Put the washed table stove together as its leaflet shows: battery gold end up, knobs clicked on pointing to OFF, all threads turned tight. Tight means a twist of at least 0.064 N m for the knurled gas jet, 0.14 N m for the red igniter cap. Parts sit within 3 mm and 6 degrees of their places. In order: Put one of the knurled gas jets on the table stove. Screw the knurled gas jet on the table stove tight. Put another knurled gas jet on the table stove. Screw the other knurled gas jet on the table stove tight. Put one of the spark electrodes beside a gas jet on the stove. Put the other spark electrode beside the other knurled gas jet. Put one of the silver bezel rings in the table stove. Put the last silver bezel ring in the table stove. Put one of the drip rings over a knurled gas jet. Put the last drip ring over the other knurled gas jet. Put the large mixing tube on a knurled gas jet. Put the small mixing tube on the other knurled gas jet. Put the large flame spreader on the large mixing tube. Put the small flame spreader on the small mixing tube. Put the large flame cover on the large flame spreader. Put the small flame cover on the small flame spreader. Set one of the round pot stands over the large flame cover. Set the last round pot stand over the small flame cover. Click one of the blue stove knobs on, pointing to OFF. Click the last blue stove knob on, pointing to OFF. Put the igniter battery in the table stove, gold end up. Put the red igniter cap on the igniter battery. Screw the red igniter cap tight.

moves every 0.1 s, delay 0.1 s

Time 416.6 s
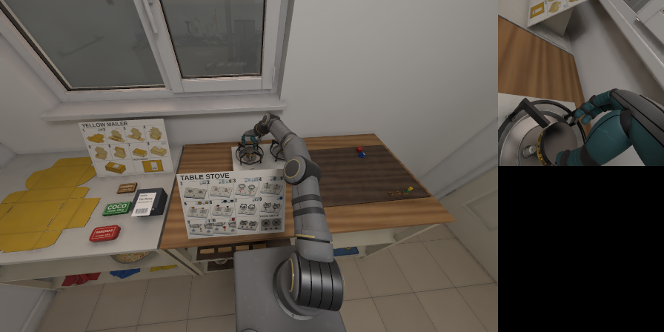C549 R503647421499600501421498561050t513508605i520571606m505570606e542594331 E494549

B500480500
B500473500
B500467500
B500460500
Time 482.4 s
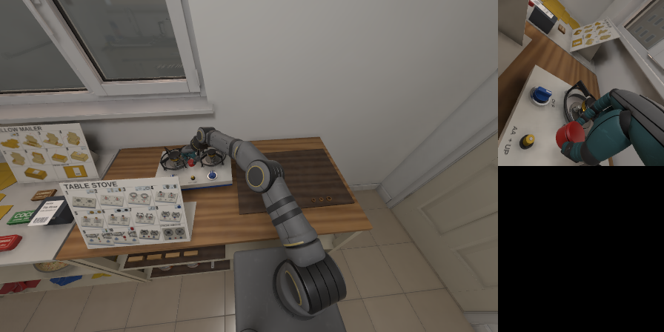C549 R432644388493600502406492534015t513520604i513557605m505538553e514589324 E494549

R495530486
R496531488
R497528492
R499524496
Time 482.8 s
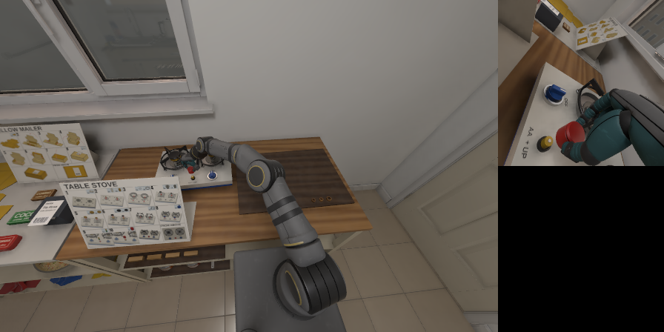C549 R430654384493600502406492534015t513520604i513557605m505538553e515589324 E494549

R500520498
R501516499
R501510500
R501507500
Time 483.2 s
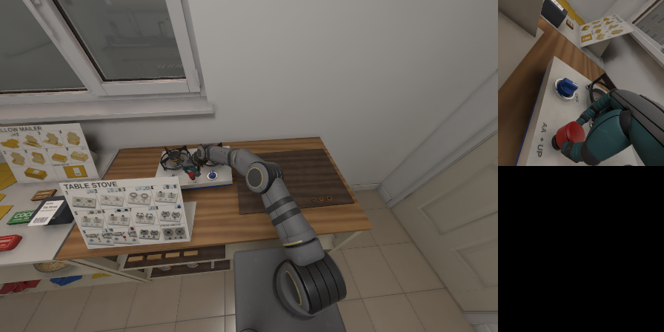C549 R430661383493600502406492533015t513520604i513557605m505538553e514592325 E494549

R501504501
hold
hold
hold
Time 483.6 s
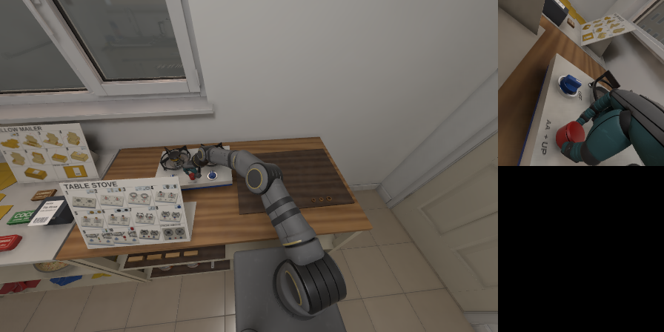C549 R430663383493600502406492533015t513520604i513557605m505538553e514593325 E494549

R501500500t500505499i500495499
Rt500501500i500499500
Rt500499500i500501500
Rt500498500i500501500
Rt500498500i500502500
hold
Rt500499500
Rt500499500i500501500m500499503
R501499500500500499500i500501500m500499506
R500499500499500497500m500498506
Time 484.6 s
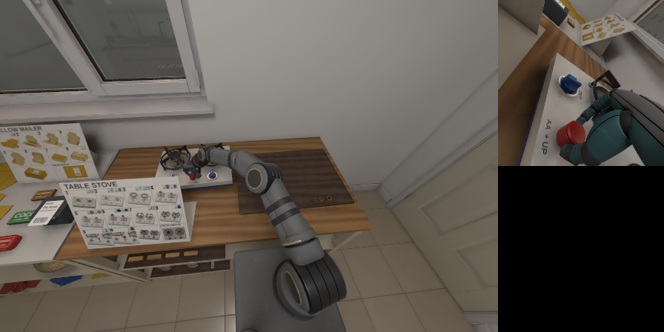C549 R430663383493600502406492533020t513517604i513561605m505538553e514593325 E494549

R500499500498500495500i500501500m500500505
R500499500498500494500m500500504
R500499500498500495500
hold
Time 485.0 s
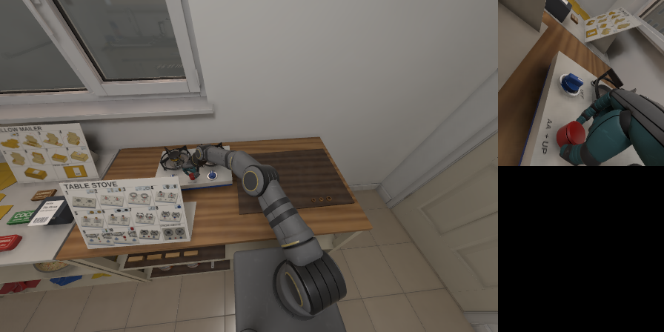C549 R430663383498600501406498534020t513517604i513562605m505536561e511595325 E494549

hold
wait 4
R500500500
hold
hold
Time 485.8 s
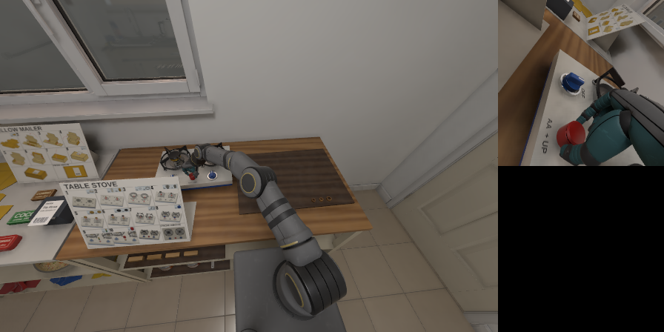C549 R430663383500600500406500534020t513517604i513562605m505536562e510596324 E494549

hold
R501499500t500503500i500497500
Rt500505500i500495500
hold
Rt500499500i500495500
Rt500502500i500498500
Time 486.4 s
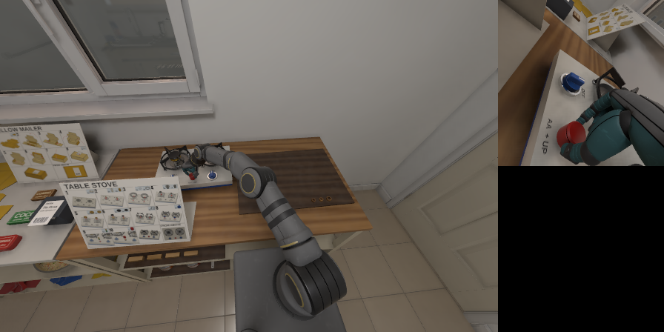C549 R430664383500600500406500534016t513519605i513558606m505536562e509596324 E494549

Rt500506499i500495499
Rt501512498i501491498m500500497
Rt501512497i501490497
Rt501513497i501489497
Rm500500497
hold
Rm500500497
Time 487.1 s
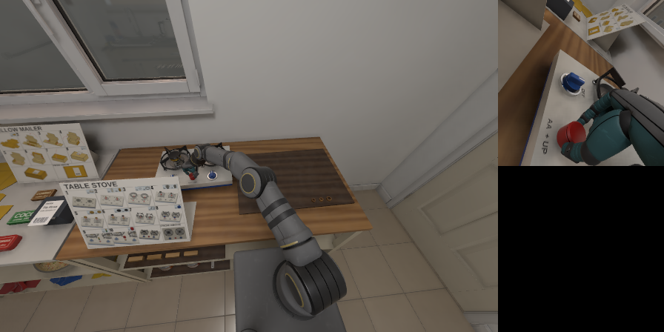C549 R430664383500600500406500534015t512520604i512557605m506536559e509596324 E494549

hold
Rm500500497
hold
hold
hold
Rm500501499
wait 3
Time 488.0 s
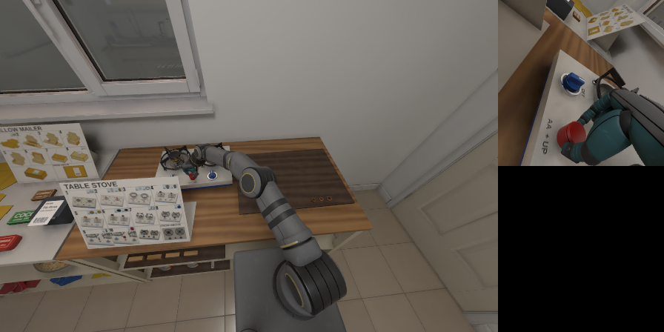C549 R430664383500600500406500533015t512520604i512557605m506537553e509596324 E494549

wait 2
Rt501506499i501495499m500500501
Rt500496500i500504500m500500502
Rt498495500i501505500
Rt493497500i507503500m500500502
Rt487502500i513498500m500500502
Rt485507500i515493500m500500502
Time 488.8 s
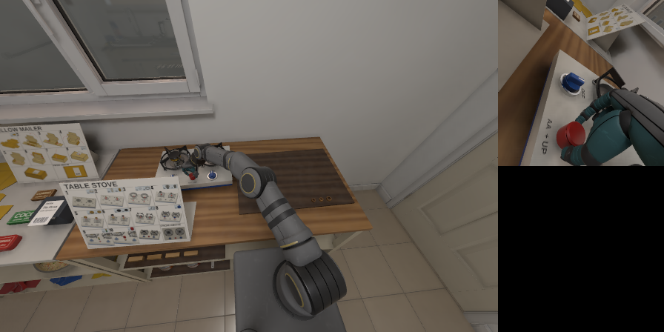C549 R430663383500600500406500534021t510516605i514561605m506537555e509596324 E494549

Rt489509500i510492500m500500502
Rt497510500i502491499
Rt506512500i495489498
Rt510513499i493487496m500500501
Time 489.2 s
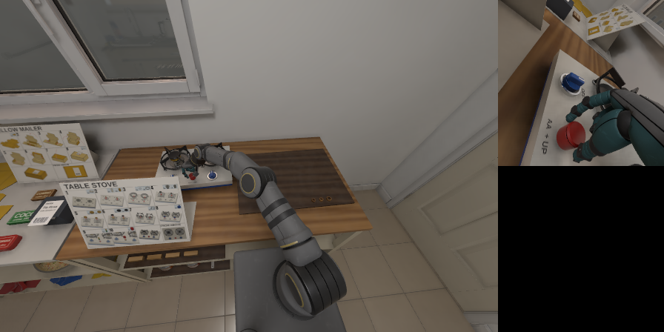C549 R430664383500600500406500534008t496525605i528552605m506537557e509596324 E494549

Rt511508500i494491497
Rt511506500
Rt511506499i493492497
Rt511507499i493492497
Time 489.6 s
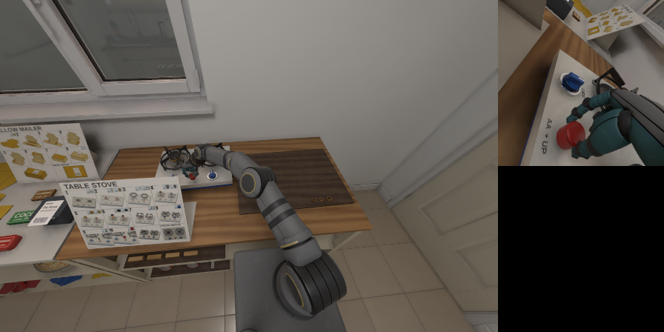C549 R430664383500600500406500534007t500525605i526552605m506537558e509596324 E494549

Rt511508498i492492496
Rt512509497i493491496
Rt512510497i493490496
Rt511511497
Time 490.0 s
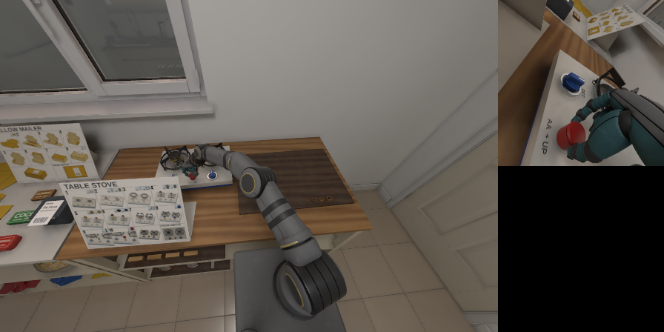C549 R430664383500600500406500533013t505521605i519555605m506537558e509596324 E494549

Ri497489497m500500501
Rt503499500i497502500
Rt502496500i499505500
Rt501496500i500505500
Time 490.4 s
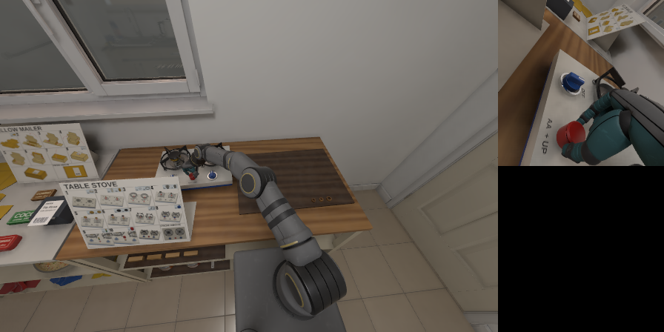C549 R430664383500600500406500533016t511519605i513558605m506537559e509596324 E494549

Rt496497500i504503500
Rt489501500i510499500
Rt485505500i514494500
Rt486508499i512493500
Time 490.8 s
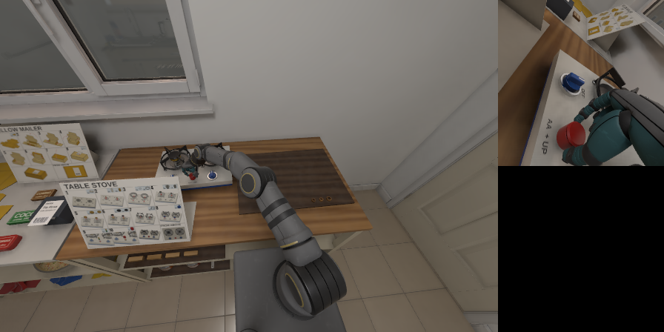C549 R430664383500600500406500534021t505516605i519561605m506537559e509596324 E494549

Rt495509499i506492499
Rt503512499i498490498
Rt510513499i494487497
Rt511508500i494490498
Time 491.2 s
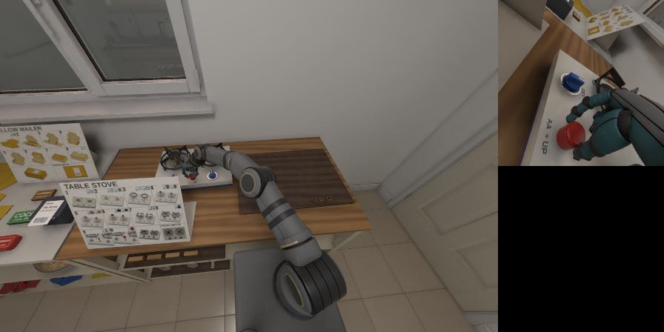C549 R430664383500600500406500534006t497526604i527551605m506537559e509596324 E494549

Ri494491498
Rt510506500i493492497
Rt511507499i493492496
Rt511508498i493492496
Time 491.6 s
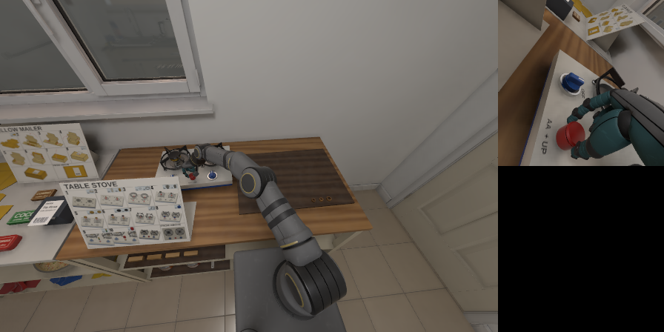C549 R430663383500600500406500534007t500525605i525552606m506537559e509596324 E494549

Rt512509497i493491496
Rt512510497i494491496
Rt511511497i494490497
Rt510512497
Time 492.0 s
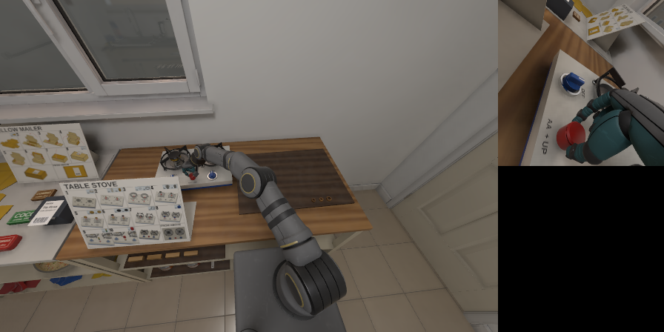C549 R430664383500600500406500533014t507521605i517556605m506537559e509596324 E494549

Rt505500500i496501500
Rt502497500i498503500
Rt501496500i499505500
Rt498497500i502503500
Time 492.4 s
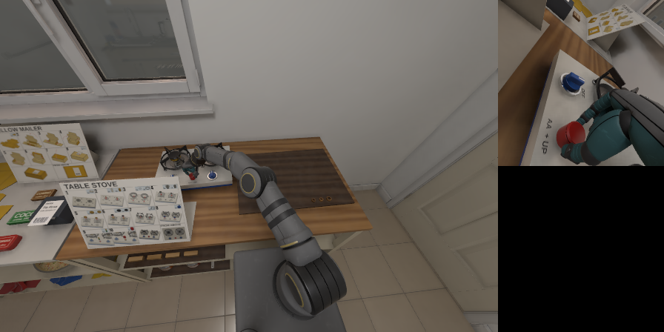C549 R430664383500600500406500534018t511518605i512559605m506537559e509596324 E494549

Rt492499500i508501500
Rt486504500i513496500
Rt485507500i514493500
Rt491509499i509492499
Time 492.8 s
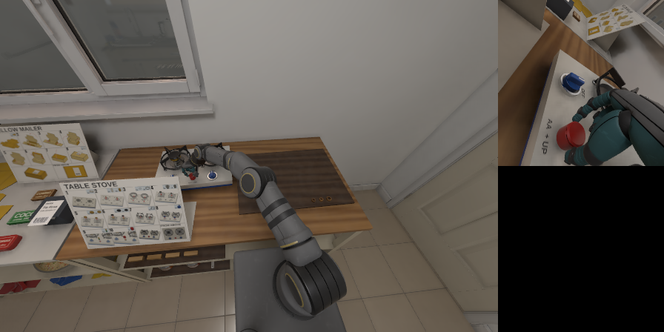C549 R430664383500600500406500534019t502517605i522559606m506537559e509596324 E494549

Rt500510500i501491499
Rt508513500i495488498
Rt510512499i493488497
Rt511507500i494491497
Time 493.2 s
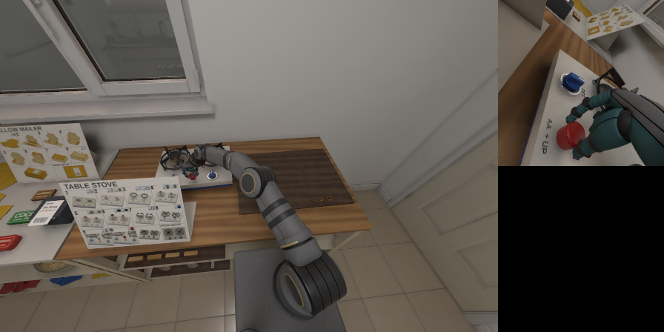C549 R430664383500600500406500534006t498526605i527551605m506537559e509596324 E494549

hold
Rt510507499i493492497
Rt511507498i493492496
Rt512508498i492492496
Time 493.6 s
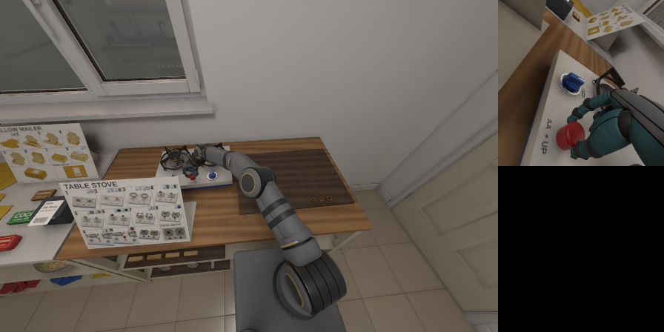C549 R430664383500600500406500534008t501524605i524552606m506537559e509596324 E494549

Rt512509497i493491496
R501499500t512511497i494490497
Ri495489497
Rt509513497
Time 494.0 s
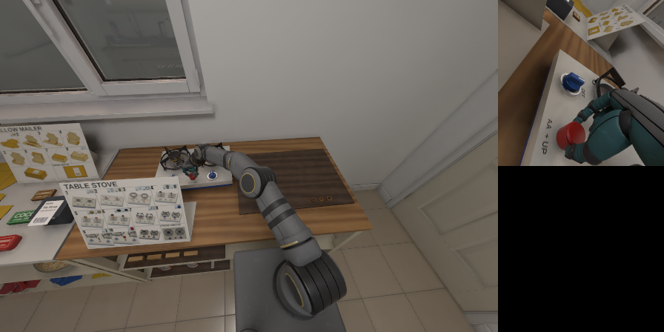C549 R430664383500600500406500534014t508520605i516556605m506537559e510596324 E494549

Rt503498500i497502500
Rt501495500i499505500
Ri501505500
Rt495498500i506502500
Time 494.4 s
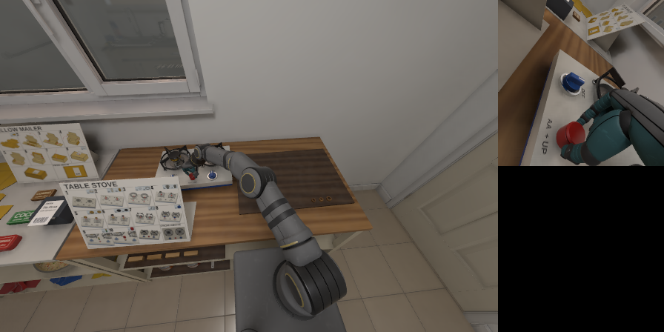C549 R430664383500600500406500534019t511517605i512559605m506537559e509596324 E494549

Rt489502500i512498500
Rt485506500i515494500
Rt488509499i511492499
Rt496510499i504491499
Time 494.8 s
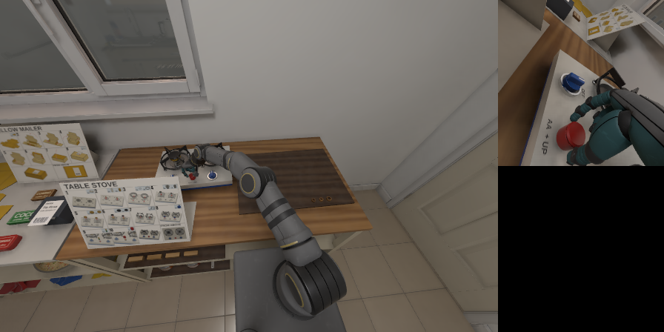C549 R430664383500600500406500534017t499518605i526558606m506537559e509596324 E494549

Rt504512500i496489498
Rt509513499i493488497
Rt511508500
hold
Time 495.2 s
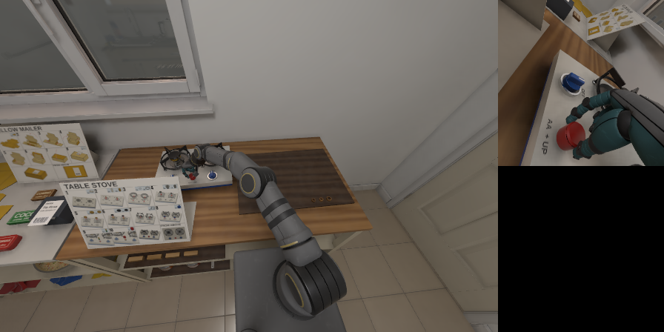C549 R430664383500600500406500534005t498526605i526551605m506537559e509596324 E494549

Rt511506499i493492497
Rt511507499
Rt512508498i492492496
Rt512509497i493491496
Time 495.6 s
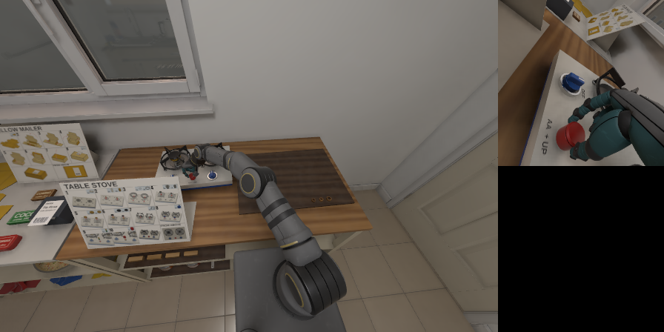C549 R430664383500600500406500534009t501524605i524553605m506537559e509596324 E494549

Rt512510497i493491496
Rt511511497i494490497
Rt509512497
Rt504500500i497501500
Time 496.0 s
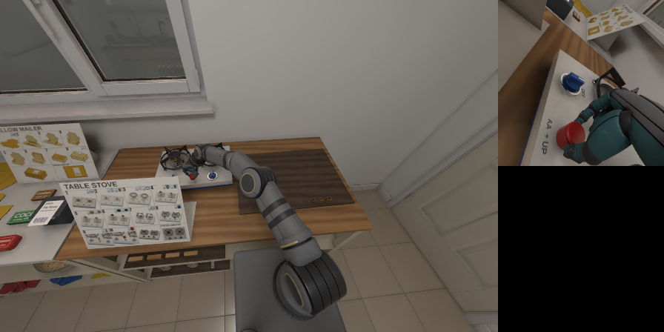C549 R430664383500600500406500534015t510520605i514556605m506537559e509596324 E494549

Rt502497500i499504500
Rt501496500i500505500
Rt497497500i503503500
R501500500t490500500i509500500
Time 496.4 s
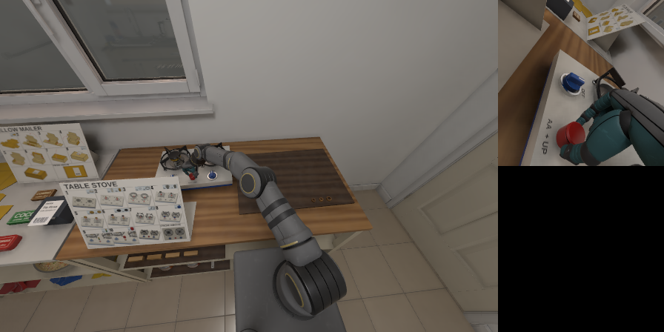C549 R430664383500600500406500534020t512517605i513560605m506537559e509596324 E494549

Rt485504500i514495500
Rt485508499i513493500
Rt492509499i507492499
R501499500t502511500i500490499
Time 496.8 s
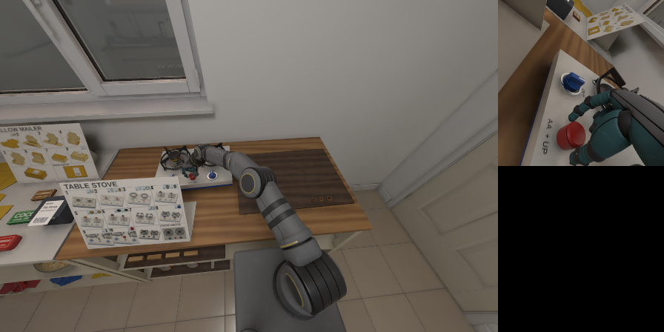C549 R430664383500600500406500534014t496520605i527556606m506537559e509596324 E494549

Rt509513500i494488497
Rt510512499i493488497
Rt511507500i494491497
Ri494492497
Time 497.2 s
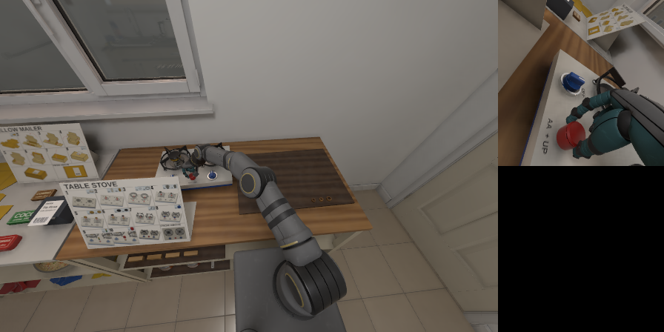C549 R430664383500600500406500534005t498527605i526551605m506537559e509596324 E494549

Rt511506499i493492496
Rt512507498i493492496
Rt512508497i493492496
Rt512509497i493491496
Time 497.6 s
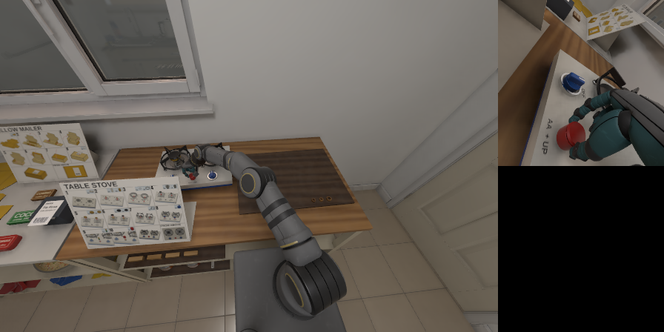C549 R430664383500600500406500534010t502523605i522554605m506537559e509596324 E494549

Rt512511497i494490497
Ri495489497
Rt508513497
Rt503498500i498503500
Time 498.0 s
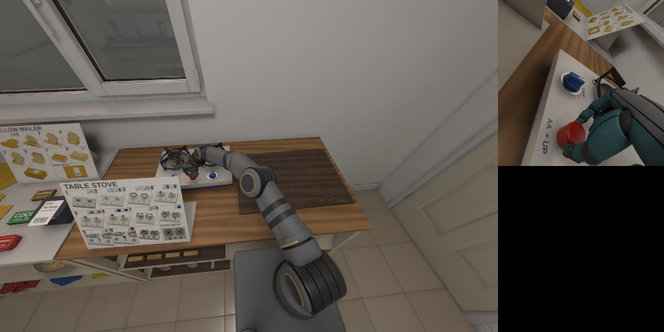C549 R430664383500600500406500533015t511520605i514556605m506537559e509596324 E494549

Rt501495500i499505500
Rt499496500i502505500
Rt493499500i507502500
Rt487503500i513497500
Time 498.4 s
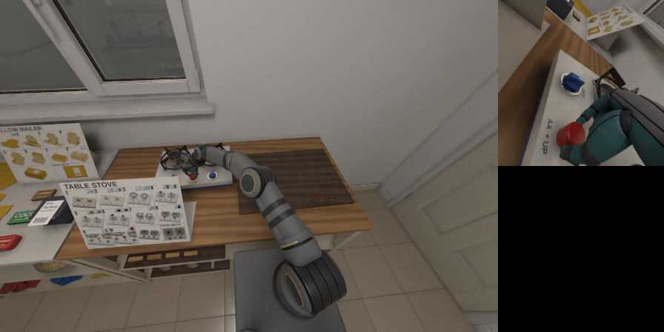C549 R430664383500600500406500534020t512516605i513560605m506537559e509596324 E494549

Rt484507500i514493500
Rt489508500i509492500
Rt498510500i502491499
Rt507512500i496489498
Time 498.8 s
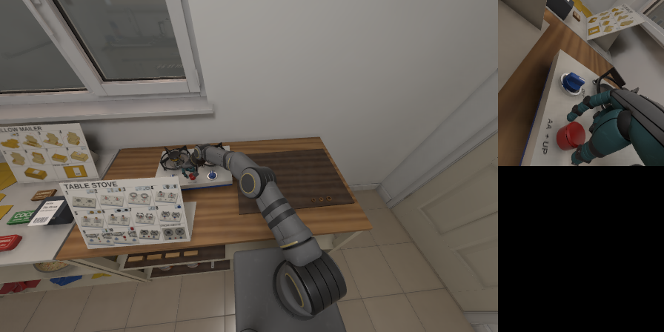C549 R430664383500600500406500534012t495521605i528554606m506537559e509596324 E494549

Rt510513499i493488496
Rt511508500i494491497
Ri494491497
Rt511507499i494492497
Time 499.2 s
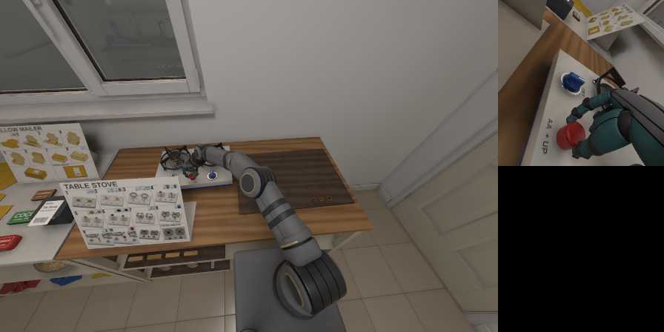C549 R430664383500600500406500534006t499526605i526551605m506537559e509596324 E494549

Rt511507499i493492497
Rt512508498i492492497
Rt512509497i492491496
Rt512510497
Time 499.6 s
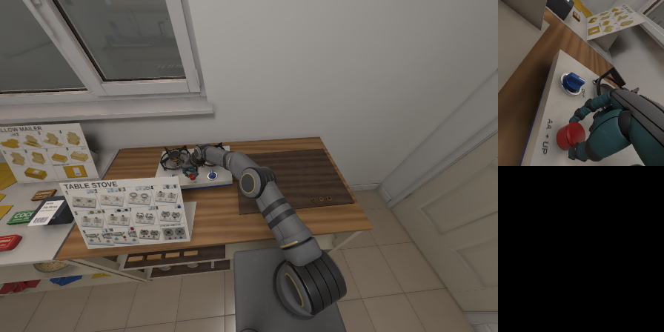C549 R430664383500600500406500534012t503522605i520554606m506537559e509596324 E494549

Rt511512497i495489496
Ri497489497
Rt504499500i497502500
Rt502496500i499505500
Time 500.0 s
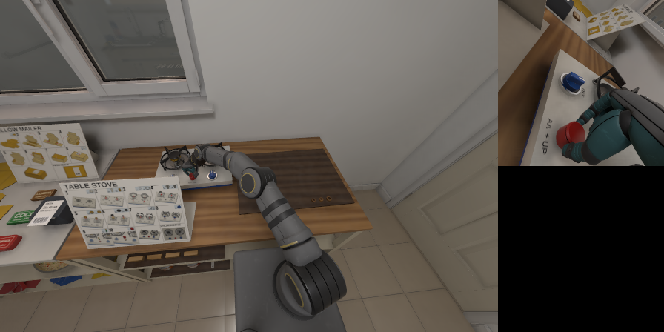C549 R430664383500600500406500534015t511520605i513557605m506537559e509596324 E494549

Ri500505500
Rt496498500i505503500
Rt489501500i511499500
Rt485505500i515494500
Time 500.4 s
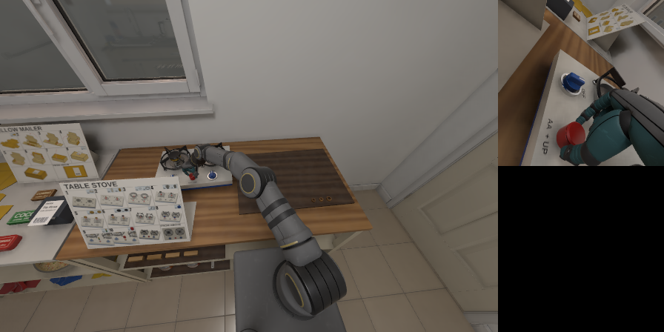C549 R430664383500600500406500534021t510516605i515561605m506537559e509596324 E494549

Rt486508499i512493500
Rt494509499i505492499
Rt503511499i498490498
Rt509513500i493487497
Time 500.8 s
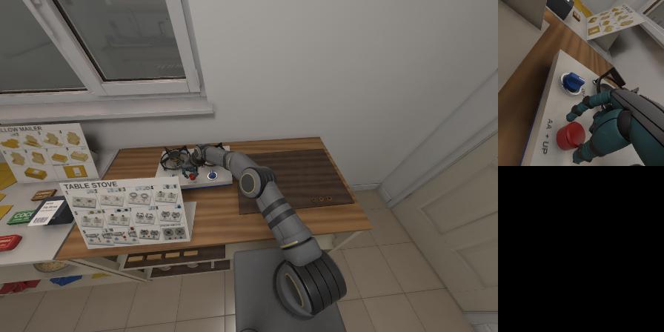C549 R430664383500600500406500534009t496524605i528553605m506537559e509596324 E494549

Rt511508500
Rt511507500
Ri494492497
Rt511507499i493492497
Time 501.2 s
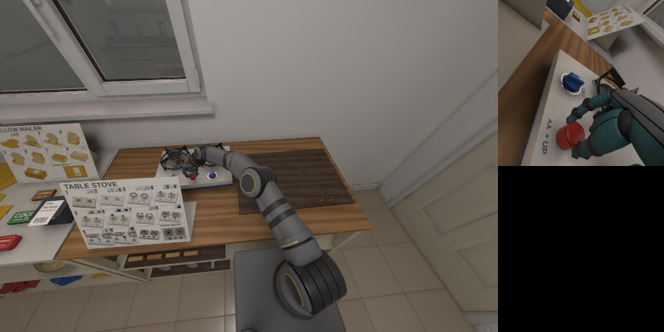C549 R430664383500600500406500534006t499526605i526551605m506537559e509596324 E494549

Rt511508498i492492496
Rt512509497i493491496
Rt512510497i494490496
Rt511511497i494490497
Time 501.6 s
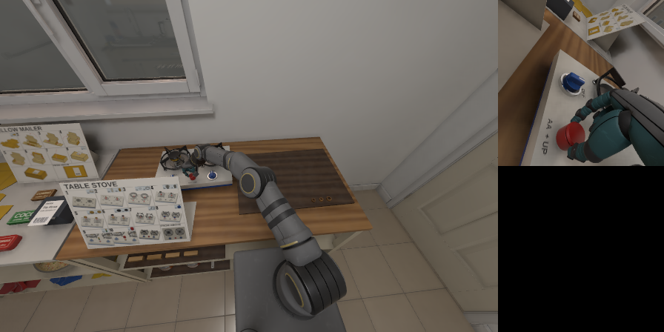C549 R430664383500600500406500533012t505521605i519555605m506537559e509596324 E494549

Rt510512497
Rt504500500i496501500
Rt502497500i498503500
Rt501496500i500505500
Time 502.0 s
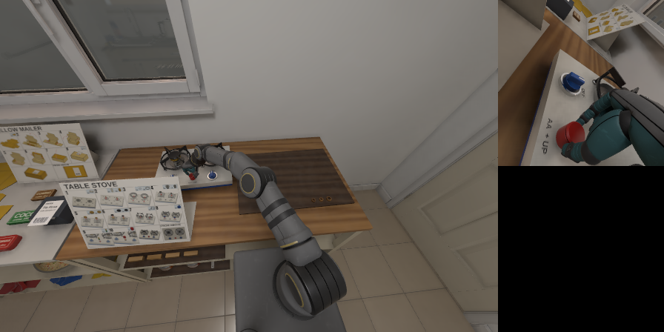C549 R430664383500600500406500534015t511519605i513557606m506537559e509596324 E494549

Rt498497500i502504500
Rt492499500i508501500
Rt486504500i513496500
Rt485507499i514493499
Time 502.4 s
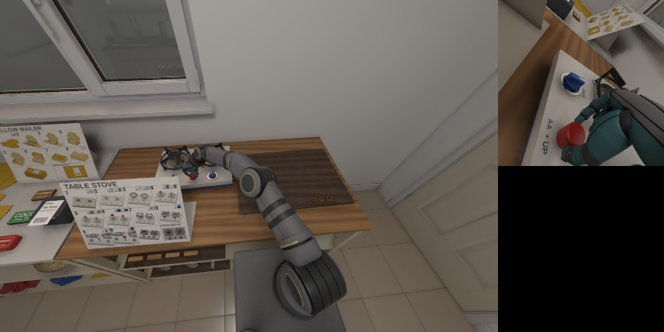C549 R430664383500600500406500534021t507516605i517561606m506537559e509596324 E494549

R501500500t491509499i509492499
Rt500510500i501491499
Rt508512500i495488498
Rt510512499i493487497
